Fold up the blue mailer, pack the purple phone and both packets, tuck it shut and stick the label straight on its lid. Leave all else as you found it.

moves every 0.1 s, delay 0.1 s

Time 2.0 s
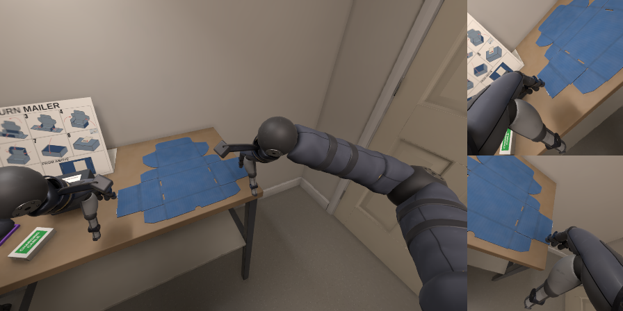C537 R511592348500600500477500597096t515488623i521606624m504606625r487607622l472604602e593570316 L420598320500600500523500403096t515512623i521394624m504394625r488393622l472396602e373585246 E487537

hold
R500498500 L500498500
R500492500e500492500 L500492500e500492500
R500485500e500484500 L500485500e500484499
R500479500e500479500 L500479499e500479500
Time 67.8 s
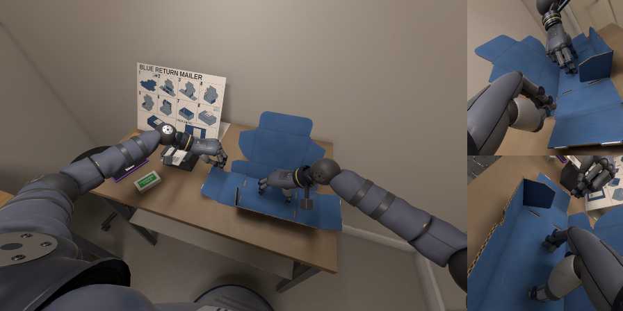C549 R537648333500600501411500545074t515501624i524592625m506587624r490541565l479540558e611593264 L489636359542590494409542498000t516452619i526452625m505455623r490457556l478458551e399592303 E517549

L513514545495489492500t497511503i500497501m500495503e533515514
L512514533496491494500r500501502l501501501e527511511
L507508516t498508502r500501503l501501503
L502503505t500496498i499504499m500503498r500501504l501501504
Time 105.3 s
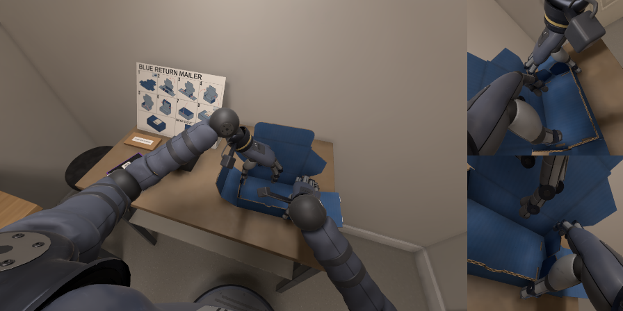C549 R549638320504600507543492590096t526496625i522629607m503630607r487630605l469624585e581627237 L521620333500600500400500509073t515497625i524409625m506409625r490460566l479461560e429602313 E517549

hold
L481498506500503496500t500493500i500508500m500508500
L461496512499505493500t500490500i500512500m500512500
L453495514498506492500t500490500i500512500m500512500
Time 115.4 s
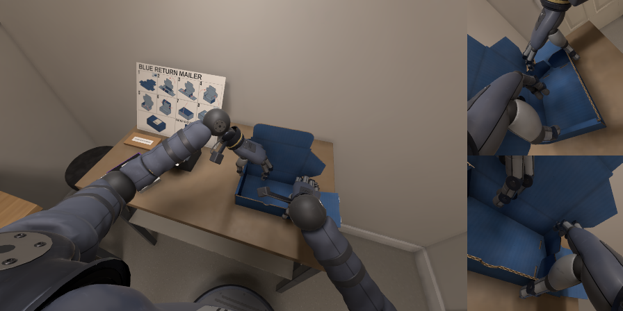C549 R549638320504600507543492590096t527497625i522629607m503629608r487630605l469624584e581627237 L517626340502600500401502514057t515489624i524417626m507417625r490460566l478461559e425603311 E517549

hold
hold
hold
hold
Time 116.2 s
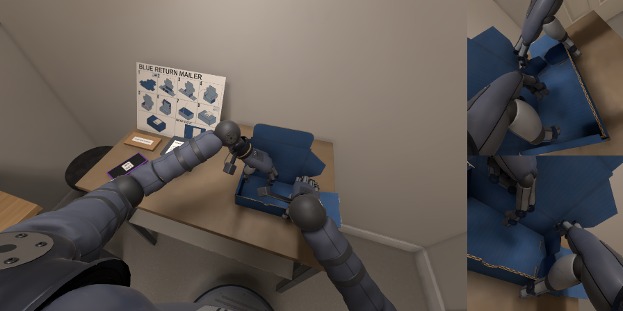C549 R549638320504600507543492590096t527497625i522629607m503629608r487630605l469624584e581627237 L522637338500600500401500511057t515489624i524417626m507417625r490460566l478461559e430606310 E517549

L501529500
L500523501
L500519501
R500504501 L500517500
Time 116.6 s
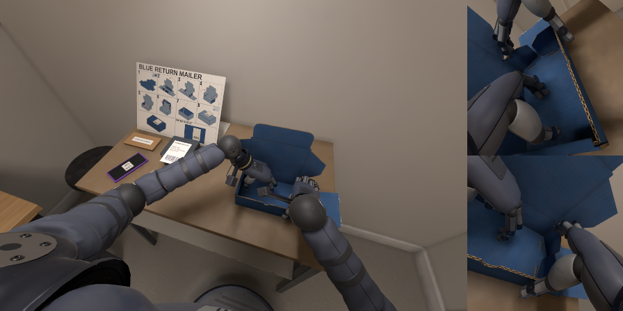C549 R549638320504600507543492590096t527497625i522629607m503629608r487630605l469624584e581627237 L523648339501600500401501511057t515489624i524418625m507418625r490460566l478461559e431610307 E517549

R494505503 L499518500
R488505505 L498518500i500497500m500499500
R491494505499501501500
R498482503500502500500 Lt499497501
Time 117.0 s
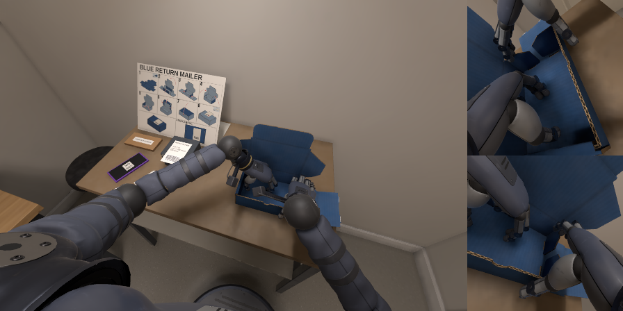C548 R545639321504600507543492590096t527497625i522629607m504630608r488630605l469624584e579628239 L524648339501600501401501511058t515491624i524420625m507418625r490460566l478461559e432610307 E517549

R508476503501502499500 Lt499497501i500496501
R515479502502500499500 Li500495501m499498501
R519490504505493498500 Lt499497501
R521501506507487497500 Lt499496501
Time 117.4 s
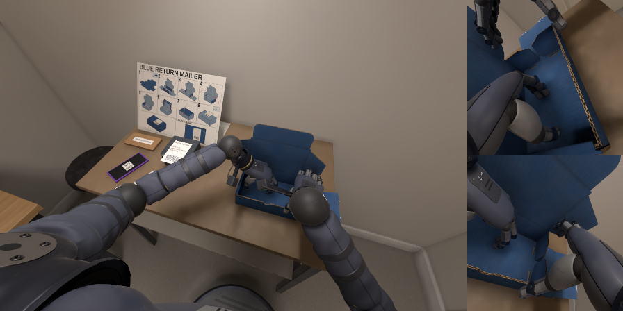C549 R549629321505599511543488589096t527497625i522629607m504627610r488630605l469624584e579627242 L524648339500600501401500511058t515491624i524419625m506417625r490460566l478461559e432610307 E517549

R522506507508484497500e539490475 Li500494500
R521505508508483498500e540486475
R519505509506483499500t499502501 Li500493500
R518506511504483500500t496505502
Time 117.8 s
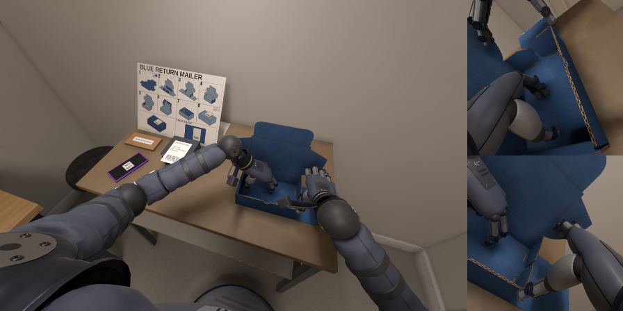C548 R557630324505597523519476595096t530492623i522629607m504627610r488630605l469624584e595623233 L524648340500600501401500511058t515490625i523418625m506416625r490460566l478461559e432610308 E517549

R517504509501483500500t499503501 Lt499498499i500497500
R515500502498483500500 Lt500495499i500502500m500502500l500500499
R514495492494485500500 Lt500490499i500504500m500505499r500500497l501500497
R513492485490486500500 Li500504500
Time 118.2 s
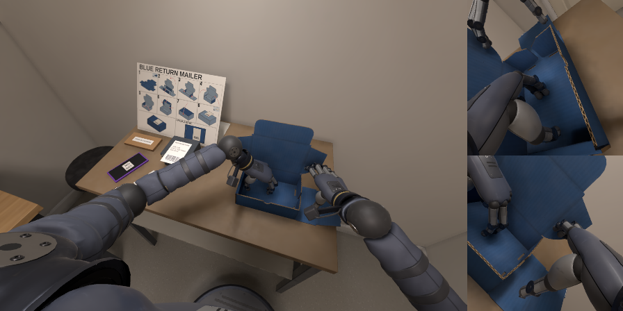C549 R564630324499597524494476597096t528497625i522629607m504627610r488630605l469624584e609614227 L524648339501600501401500511058t515491624i524418625m506417625r490460566l478461559e432610307 E517549

R514493485490484500500 Lt500491500i500503500m500503500r500500497l501499497
R515495488493483499500 L497518500t500493500i500502500m501499500r500500497l501499498
R517498492496482499500 Lt500494500i500501500l500499498
R518499496497482500500 Lt500495501m500498501r500499498
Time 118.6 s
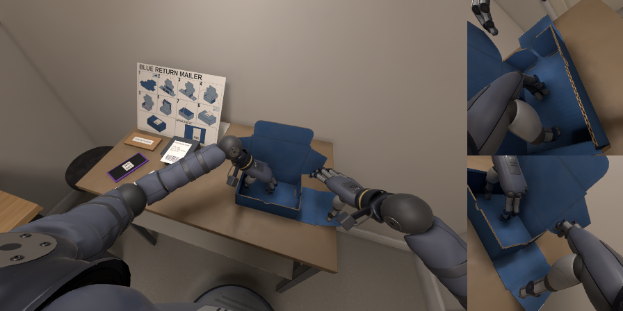C549 R570627317497599512470488595096t528497625i522629607m504627610r488630605l469624584e621601224 L524648339500600501401500511057t516491624i524418625m506420624r490460561l479460555e432610307 E517549

R519499497498482501500 Lr500499500l500500501
R518499498499482501500 Lt500496501i500500501m500498501r500499501
R516500499500482501500 Lr500500502
R514499501501481502500 Lt500497500l500500502
